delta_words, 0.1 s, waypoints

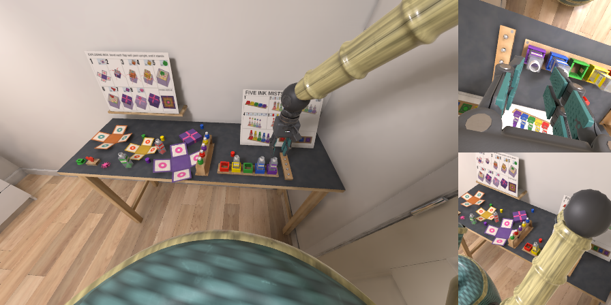R 208 460 456, 0 100 2, -100 0 7, 40. Camera 623, 0 73 69, 100 0 0

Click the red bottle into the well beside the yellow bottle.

R left 10 away 5 tipaway 0
